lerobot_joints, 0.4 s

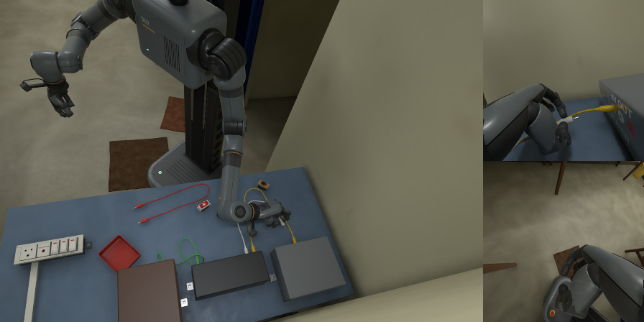R joints 12 49 -27 132 50 -110 148, 439 -192 168, 7 56 -83, -6 -82 -56, 6, tips 17 30 108, 25 62 109, 6 44 75, -13 40 67. L joints -10 9 30 78 -51 -99 140, 161 651 42, -26 57 -78, 88 -19 -43, 0, tips 17 -33 108, 25 -55 110, 6 -45 63, -14 -43 56. Torso joints 723. Base. Camera 659 653 1049, -50 -24 -83, -62 77 15
{"right_j1.pos": 12.1, "right_j2.pos": 49.0, "right_j3.pos": -27.5, "right_j4.pos": 132.3, "right_j5.pos": 49.7, "right_j6.pos": -109.6, "right_j7.pos": 148.4, "right_grip.pos": 6, "right_thumb_x.pos": 17.3, "right_thumb_y.pos": 30.4, "right_thumb_z.pos": 107.5, "right_index_x.pos": 25.3, "right_index_y.pos": 62.3, "right_index_z.pos": 109.0, "right_middle_x.pos": 5.6, "right_middle_y.pos": 43.8, "right_middle_z.pos": 74.9, "right_ring_x.pos": -13.1, "right_ring_y.pos": 40.3, "right_ring_z.pos": 66.6, "left_j1.pos": -10.0, "left_j2.pos": 9.3, "left_j3.pos": 30.2, "left_j4.pos": 78.1, "left_j5.pos": -51.4, "left_j6.pos": -99.3, "left_j7.pos": 139.7, "left_grip.pos": 0, "left_thumb_x.pos": 17.4, "left_thumb_y.pos": -33.5, "left_thumb_z.pos": 108.0, "left_index_x.pos": 24.6, "left_index_y.pos": -55.0, "left_index_z.pos": 109.6, "left_middle_x.pos": 5.6, "left_middle_y.pos": -45.1, "left_middle_z.pos": 63.4, "left_ring_x.pos": -13.6, "left_ring_y.pos": -43.0, "left_ring_z.pos": 56.1, "t1.pos": 723.2, "forward.pos": 0.0, "left.pos": 0.0, "turn_left.pos": 0.0}

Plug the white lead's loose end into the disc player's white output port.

{"right_j1.pos": 12.1, "right_j2.pos": 49.0, "right_j3.pos": -27.5, "right_j4.pos": 132.3, "right_j5.pos": 49.7, "right_j6.pos": -109.7, "right_j7.pos": 148.5, "right_grip.pos": 6, "right_thumb_x.pos": 17.5, "right_thumb_y.pos": 30.2, "right_thumb_z.pos": 107.5, "right_index_x.pos": 25.3, "right_index_y.pos": 62.5, "right_index_z.pos": 109.1, "right_middle_x.pos": 5.6, "right_middle_y.pos": 43.3, "right_middle_z.pos": 75.1, "right_ring_x.pos": -13.3, "right_ring_y.pos": 40.4, "right_ring_z.pos": 66.2, "left_j1.pos": -9.5, "left_j2.pos": 11.9, "left_j3.pos": 29.2, "left_j4.pos": 77.5, "left_j5.pos": -50.1, "left_j6.pos": -96.9, "left_j7.pos": 133.4, "left_grip.pos": 0, "left_thumb_x.pos": 18.7, "left_thumb_y.pos": -41.0, "left_thumb_z.pos": 104.5, "left_index_x.pos": 24.1, "left_index_y.pos": -46.6, "left_index_z.pos": 104.1, "left_middle_x.pos": 5.6, "left_middle_y.pos": -44.7, "left_middle_z.pos": 63.7, "left_ring_x.pos": -13.5, "left_ring_y.pos": -43.1, "left_ring_z.pos": 56.0, "t1.pos": 723.2, "forward.pos": -0.2, "left.pos": 0.0, "turn_left.pos": 0.0}
